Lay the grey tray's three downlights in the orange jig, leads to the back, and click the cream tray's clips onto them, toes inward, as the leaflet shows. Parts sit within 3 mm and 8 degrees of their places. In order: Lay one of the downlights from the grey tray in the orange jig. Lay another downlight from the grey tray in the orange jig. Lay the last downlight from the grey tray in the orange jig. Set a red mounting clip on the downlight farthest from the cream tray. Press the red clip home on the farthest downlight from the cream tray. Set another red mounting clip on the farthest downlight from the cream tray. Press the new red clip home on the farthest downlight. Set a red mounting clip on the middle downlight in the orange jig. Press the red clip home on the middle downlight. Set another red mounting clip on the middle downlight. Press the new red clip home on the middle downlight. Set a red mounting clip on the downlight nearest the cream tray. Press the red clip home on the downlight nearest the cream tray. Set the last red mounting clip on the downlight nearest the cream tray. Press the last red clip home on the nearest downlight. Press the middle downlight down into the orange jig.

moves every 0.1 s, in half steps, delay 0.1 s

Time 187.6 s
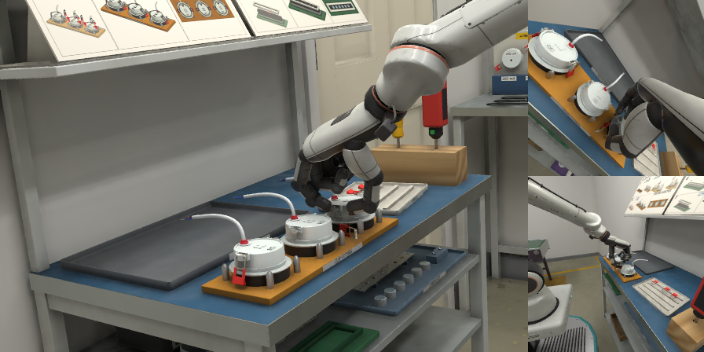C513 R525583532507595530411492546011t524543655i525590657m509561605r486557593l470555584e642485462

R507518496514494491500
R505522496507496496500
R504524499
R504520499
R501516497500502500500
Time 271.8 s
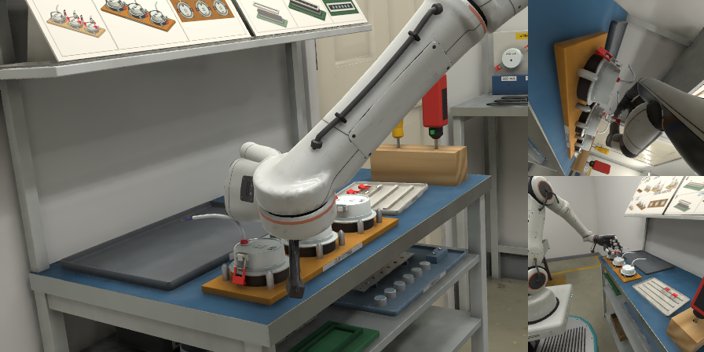C513 R506572514549528583415494552004t525547655i526581658m509564589r485561579l468560572e588491461

R503500501499500503500
hold
hold
R504504499
R503506501
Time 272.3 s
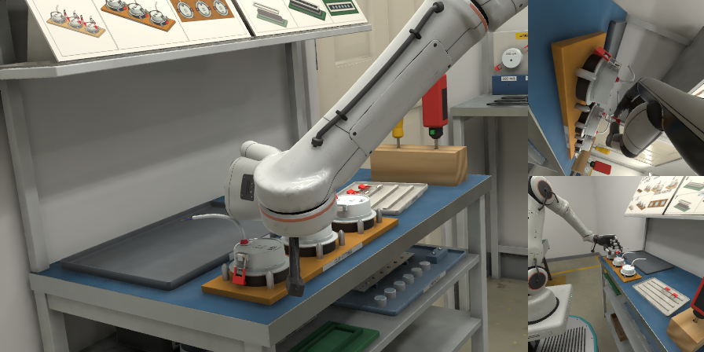C513 R506573514548529583415493552004t525547655i526581658m509564589r485561579l468560572e589491462

R501508502501500502500
R501508502
R502506499
R504506499
R504506499
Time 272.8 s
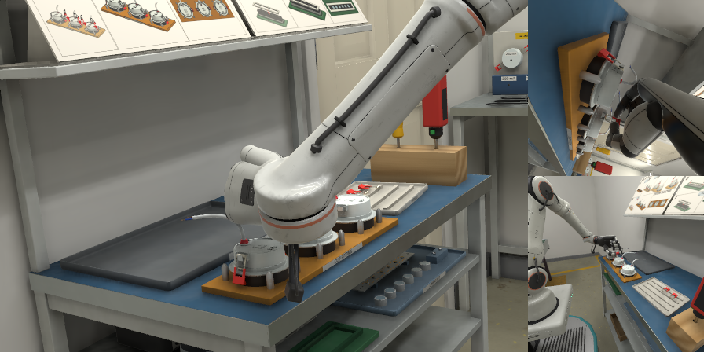C513 R506574514548529583415492552004t525547655i526581658m509564589r485561579l468560572e587491461

R502506499
R502504499
R503504501
R504500501
R504500499
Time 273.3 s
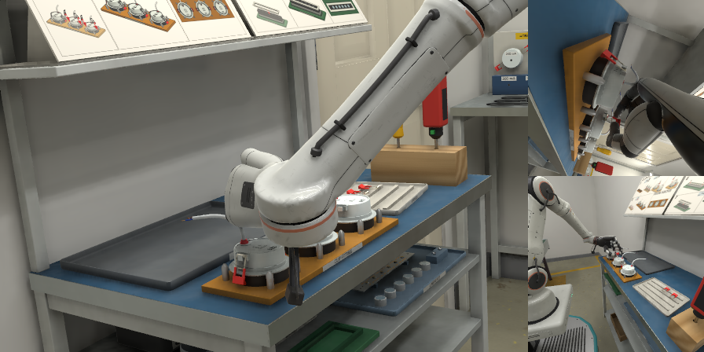C513 R506575514548529583415492552004t524547655i526581658m509564589r485561579l468560572e587492461

hold
R502500499
hold
hold
R502500499503500497500
